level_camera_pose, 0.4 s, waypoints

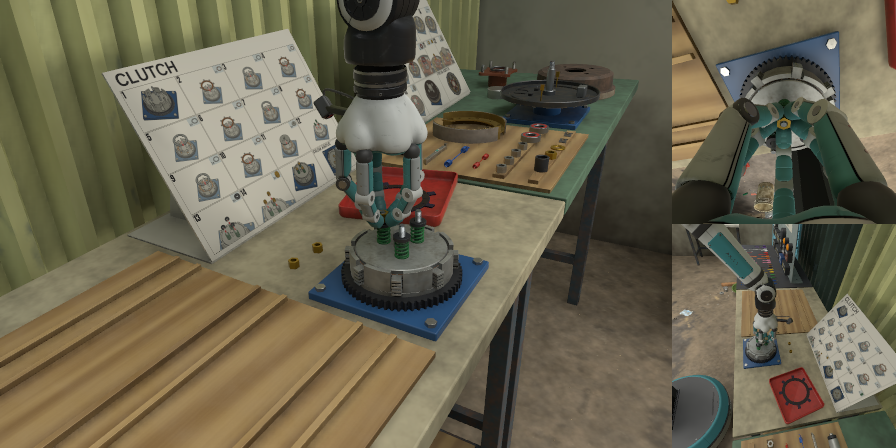R 41 297 611, 0 100 0, 98 0 -19, 14, tips 0 -14 147, 13 -5 147, 9 12 147, -9 12 147, -14 -5 147. Camera 398, -3 45 89, 100 6 0
R510574403500600500598500481014t500500500i500500500m500500500r500500500l500500500

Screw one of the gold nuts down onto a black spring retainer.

R510574403500600500586500550022t500496499i504498499m502503500r498504499l496500499
